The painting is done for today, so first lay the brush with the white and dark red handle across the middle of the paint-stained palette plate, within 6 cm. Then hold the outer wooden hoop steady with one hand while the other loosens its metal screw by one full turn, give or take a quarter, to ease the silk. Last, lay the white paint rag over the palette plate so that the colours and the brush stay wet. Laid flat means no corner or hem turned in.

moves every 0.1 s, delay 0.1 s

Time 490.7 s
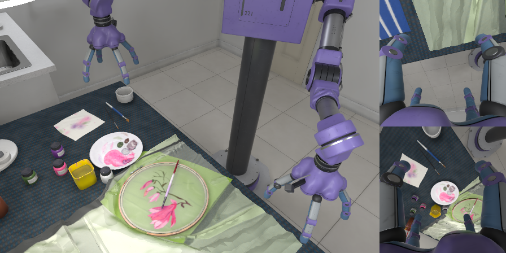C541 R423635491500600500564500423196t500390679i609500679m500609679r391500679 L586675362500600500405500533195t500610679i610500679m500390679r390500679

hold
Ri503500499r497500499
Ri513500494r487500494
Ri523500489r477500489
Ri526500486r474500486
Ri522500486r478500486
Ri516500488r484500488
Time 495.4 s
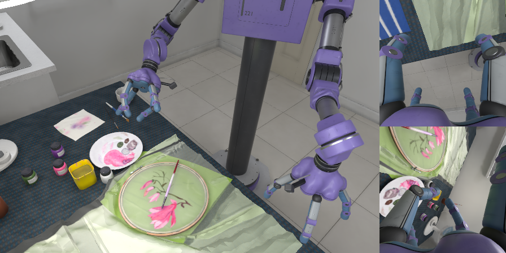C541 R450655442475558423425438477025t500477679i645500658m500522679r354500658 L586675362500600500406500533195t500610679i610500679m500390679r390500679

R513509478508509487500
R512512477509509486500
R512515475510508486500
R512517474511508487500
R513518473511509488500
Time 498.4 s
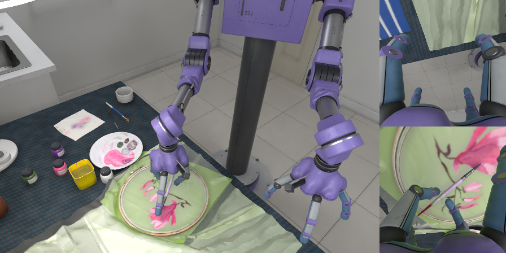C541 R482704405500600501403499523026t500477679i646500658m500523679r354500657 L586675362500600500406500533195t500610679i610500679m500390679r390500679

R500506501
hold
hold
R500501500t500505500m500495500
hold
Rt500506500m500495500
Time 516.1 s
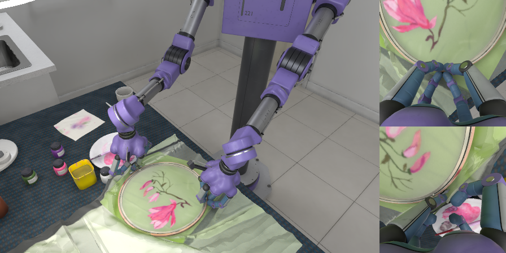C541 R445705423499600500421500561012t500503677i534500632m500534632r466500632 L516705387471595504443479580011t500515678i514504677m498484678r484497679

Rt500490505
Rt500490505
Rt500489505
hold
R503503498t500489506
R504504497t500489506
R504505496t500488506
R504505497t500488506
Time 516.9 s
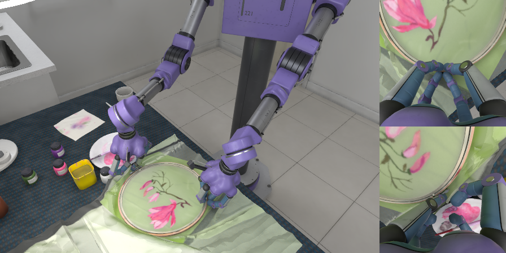C541 R445705422499600500421499561012t500503677i534500632m500534632r466500632 L516705387471596504443479580012t500515678i514504677m498484678r484497679

R504505497
R504506497t500485507 Li501496501
Rt500482508
R503505498
hold
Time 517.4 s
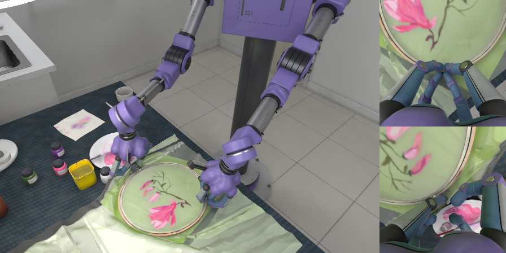C541 R446706422499600500421499561010t500505676i534500632m500534632r466500632 L516705387471596504443479580012t500515678i514504677m498484678r483497679

hold
R503506498t500481509
R503507499
R502509499
R502510499t500479511
R502511499
R503510499t500478511
R503512500t500476511
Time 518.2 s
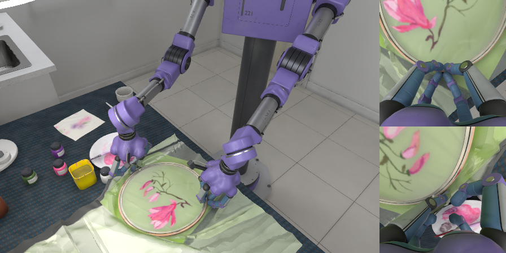C541 R445706422499600500421499562010t500505676i534500632m500534632r466500632 L516705387471595504443479579012t500515678i514504677m498484678r483498679

R503514500t500474512
Rt500473512
Rt500472513
Rt500471513
Rt500470513
hold
Rt500469513
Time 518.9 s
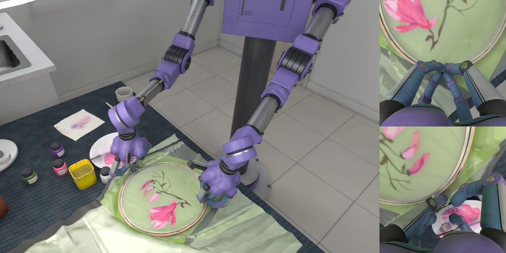C541 R445706422499600500421499561010t500505676i534500632m500534632r466500632 L516705387471595504443479580012t500515678i514504677m498484678r483498679

Rt500468513
Rt500467514
hold
R503511500t500470513
R503507500t500469513 L499506502
R503503500t500469513
R503499500
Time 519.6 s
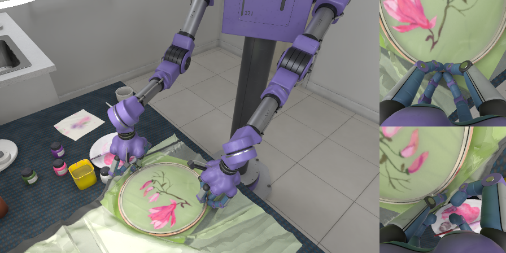C541 R444706423499600500421499561014t500501677i534500632m500534632r466500632 L516705387471596504443479580012t500515678i514504677m498484678r483497679

R503495498t500472511
R503493495
R502492491 Lr502503500
R501495488t500482506
R501498488
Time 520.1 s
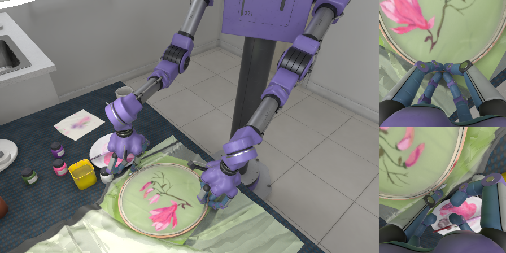C541 R443703423498600501421498562026t500489684i534500632m500534632r466500632 L516705386471596503443480579013t500515678i513503677m497482679r483496679

R502500490t500485505
R503500493t500492503
Rt500494502
Rt500493502 Lr501504499
Rt500494502
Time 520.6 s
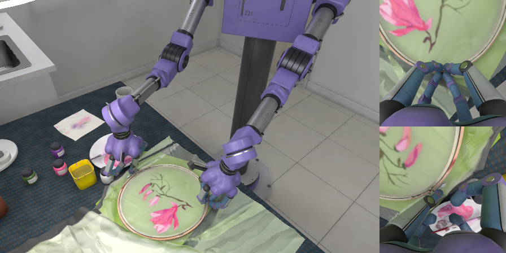C541 R442703420499600501421499562026t500489684i534500632m500534632r466500632 L516705386471596503443480579014t500515678i513502677m497482679r484496679

R503500497t500496502
Rt500498501
Rt500499501
Rt500499500
Rt500498501
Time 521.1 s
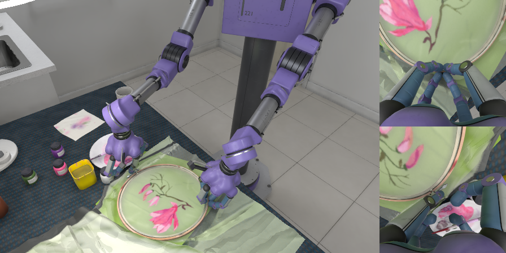C541 R442703419499600500421499562022t500493682i534500632m500534632r466500632 L516705386471596503443480579013t500515678i513502677m497482679r483497679

R501499499t500500499
R500498501t500501500
R499497502t500502499
R498496502t500505498
R499495500t500505497
R501495499t500504498
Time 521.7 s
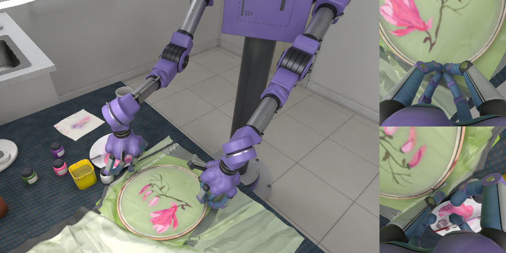C541 R442701420500600500421500561019t500496681i534500632m500534632r466500632 L516705387471596504443479579013t500515678i513502677m497482679r483497679

R501496499
hold
hold
R499501499
R497503493
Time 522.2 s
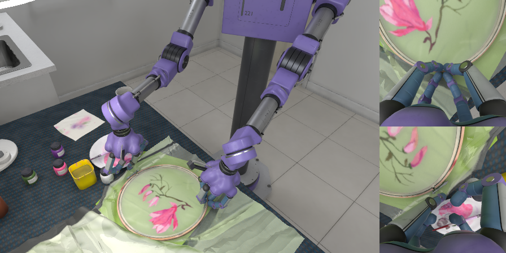C541 R442700420500600500421500561015t500500679i534500632m500534632r466500632 L516705387471596504443479579013t500515678i513502677m497482679r483497679

R496505488
R496506486
R497506487
R498505490
R499505495
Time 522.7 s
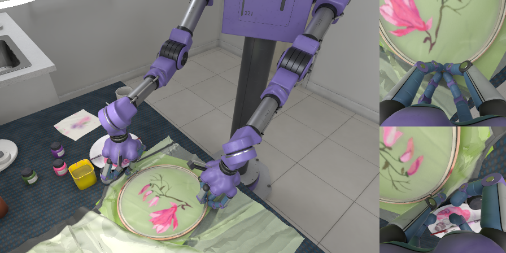C541 R441702414500600500421500561015t500500679i534500632m500534632r466500632 L516705387471596503443480579013t500515678i513502677m497482679r484498679

R499505498
R499506499
R500507500
R501506500t500498501
R501506500t500496502
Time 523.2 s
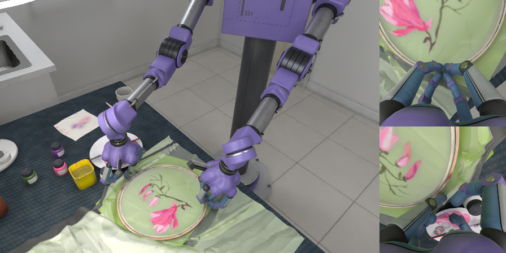C541 R440705413500600500421500561012t500503677i534500632m500534632r466500632 L516705387471596504443480579013t500515678i513502677m497482679r484498679

R501507499
R502506499t500493503
R502506499t500491505
Rt500489506
Rt500489506
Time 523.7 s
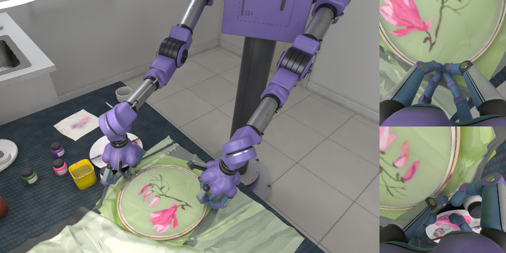C541 R440707413499600500421499561008t500507674i534500632m500534632r466500632 L516705387471596503443480579013t500515678i513502677m497482679r484498679

Rt500487507
hold
R502503499t500485509
R500501501t500484509
R498498503t500483509
R498496504t500486507
R498494503t500486506
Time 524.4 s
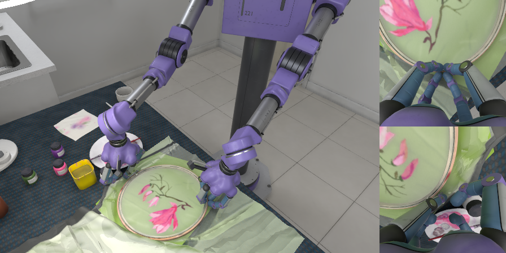C541 R439706414499600500421499561014t500501678i534500632m500534632r466500632 L516705387471596504443480579013t500515678i513502677m497482679r483498679

R501492501t500488505
R503491499t500490504
R506493498t500495502
R507496497
R506498497t500498501
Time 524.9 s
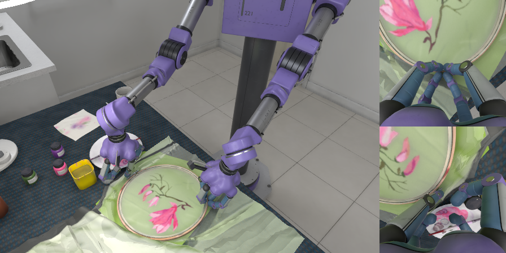C541 R439702415499600500421499562024t500491683i534500632m500534632r466500632 L516705387471596504443479579013t500515678i513502677m497482679r483498679

Rt500509496
Rt500511495
Rt500509495
R500499499
R500496499500497500500t500502499
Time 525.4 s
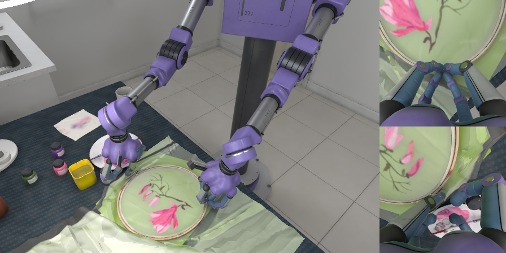C541 R441701414500600500421500561017t500498680i534500632m500534632r466500632 L516705387471596504443479579013t500515678i513502677m497483679r483498679

R500493500500493500500
R499491500500488500500
R499491500500483500500
R500493500500477500500
R500498500501471500500
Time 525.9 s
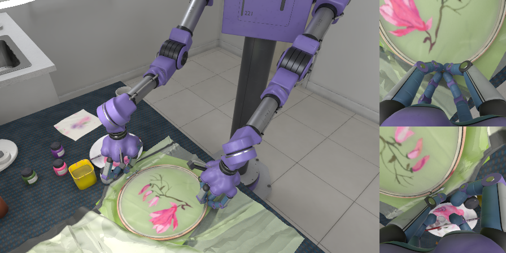C541 R440697414499600499412500547015t500500679i534500632m500534632r466500632 L516705387471596504443479579013t500515678i513502677m497483679r483498679

R500500500501462500500
R500500499500455500500
R500501500500452499500
R500501500501451500500
R500500500500451500500
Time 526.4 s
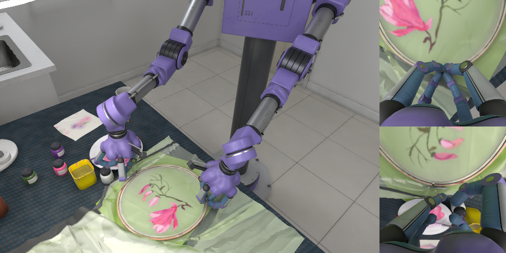C541 R440697414500600500403500477015t500500679i534500632m500534632r466500632 L516705387471596504443479579013t500515678i513502677m497483679r483498679

R500500500500451500500
R499501500500451500500
R500501499501451500500
R500500500501451500500
R500500500500451500500
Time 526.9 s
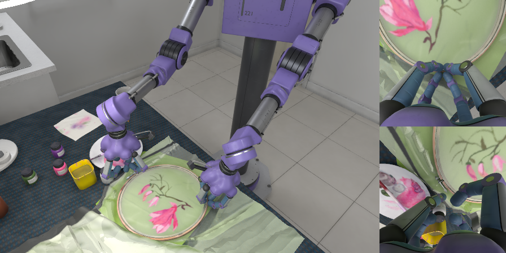C541 R440697414500600500458500409015t500500679i534500632m500534632r466500632 L516705387471596504443479579013t500515678i513502677m497483679r483498679

R500500500500451500500
R500500500500451500500
R500500500500451500500
R499501500500451500500
R499501499500451500500
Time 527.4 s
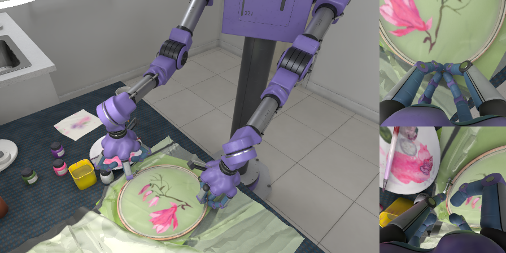C541 R441697414500600500546500411015t500500679i534500632m500534632r466500632 L516705387471596504443479579013t500515678i513502677m497483679r483498679

R500500499500451500500
R500500500500451500500
R500500500500451500500
R500501500500451500500
R500501500500451500500
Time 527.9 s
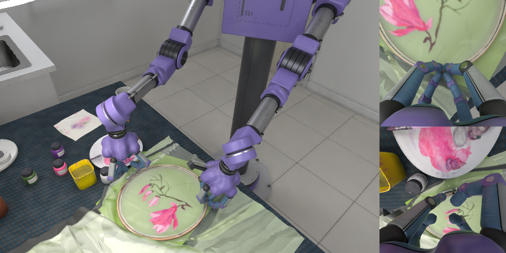C541 R440697414500600500598500482015t500500679i534500632m500534632r466500632 L516705387471596504443479579013t500515678i513502677m497483679r483498679

R500500500500452500500
R500500500500458500500
R500500499500467501500
R499502500498480503500
R499503501496490505500
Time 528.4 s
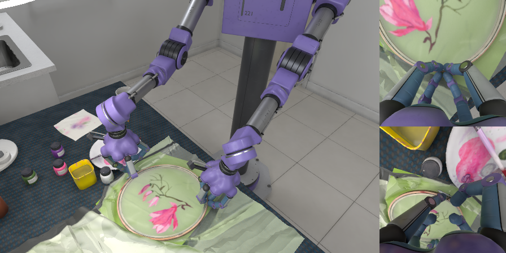C541 R440697414500600500582500558015t500500679i534500632m500534632r466500632 L516705387471596504443479579013t500515678i513502677m497483679r483498679

R499505502493494507500
R500506501491494509500
R499507502490494510500
R499506502490493510500
R499507502492495508500
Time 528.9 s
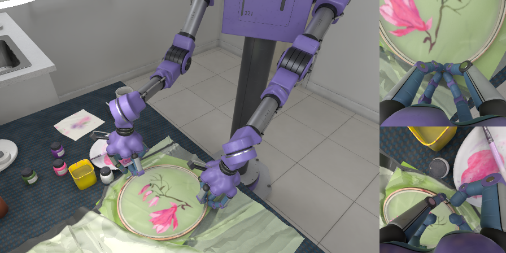C541 R440699414487598487571519568015t500500679i534500632m500534632r466500632 L516705387471596504443479579013t500515678i513502677m497483679r483498679

R499508501494497506500
R499506500497498503500
hold
hold
hold
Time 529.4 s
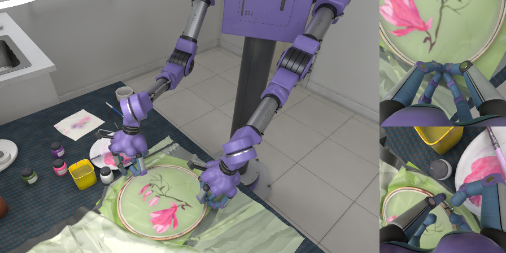C541 R439702414479595477564531570015t500500679i534500632m500534632r466500632 L516705387471596504443479579013t500515678i513502677m497483679r483498679

R500504499
R501506499
R501507499
R501506500
R501506499
R501506498
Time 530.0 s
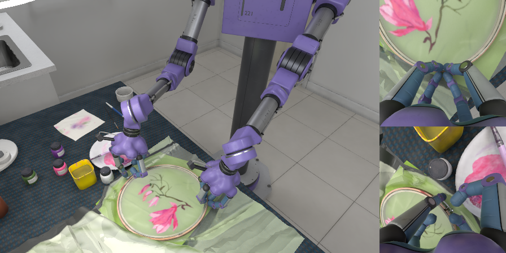C541 R439704414479595477564531570015t500500679i534500632m500534632r466500632 L516705387471596504443479579013t500515678i513502677m497483679r483498679

R501506498
R502507498
R502508499t500499501
R503507499t500498501
hold
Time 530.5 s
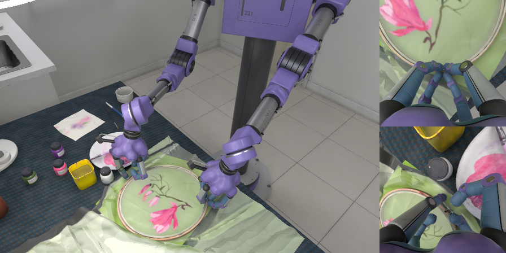C541 R439706414478595477564531570013t500502678i534500632m500534632r466500632 L516705387471596503443480579013t500515678i513502677m497482679r483498679

R503508500t500497502
Rt500497502
Rt500496502
R503507500t500496502
R501504501t500495502
R499500502
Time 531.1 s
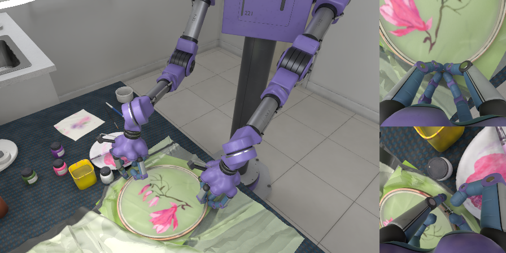C541 R439706414478595477564532570014t500501678i534500632m500534632r466500632 L516705387471596503443480579013t500515678i513502677m497483679r483498679

R498496502t500496502
R499492501
R501490498t500500501
R504491496t500502499
R506494494t500503498
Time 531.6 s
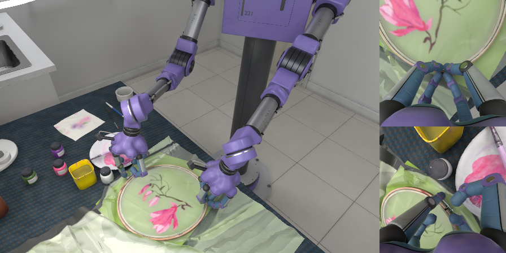C541 R440703414479595477564531570018t500497681i534500632m500534632r466500632 L516705387471596504443479579013t500515678i513502677m497483679r483498679

R506498494
R505500495
R503501497
hold
hold
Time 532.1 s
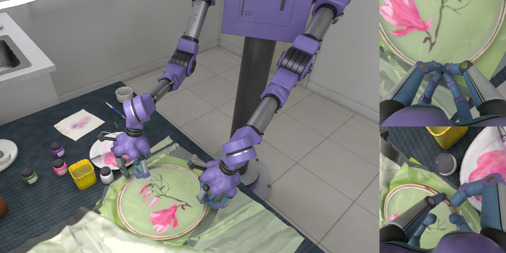C541 R442702412479595477564531570015t500500679i534500632m500534632r466500632 L516705387471596504443479579013t500515678i513502677m497483679r483498679

hold
R500503500
R500507500
R500508501
R499507501
R498506501
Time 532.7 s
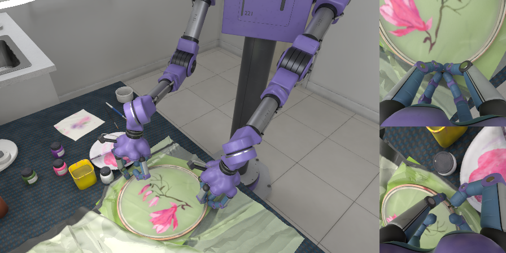C541 R442704412479595477564531570015t500500678i534500632m500534632r466500632 L516705387471596504443479579013t500515678i513502677m497483679r483498679

R498507502
R497508504t500499501
R497509505
R497509505t500498502
R497510504t500496502
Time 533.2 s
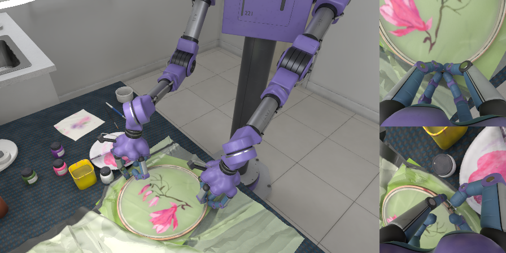C541 R441704412479595476564532570012t500503677i534500632m500534632r466500632 L516705387471596503443479579013t500515678i513502677m497483679r483498679

R497510504
R497510505t500497502
R498511505t500495503
R498511505
R499508502t500495502
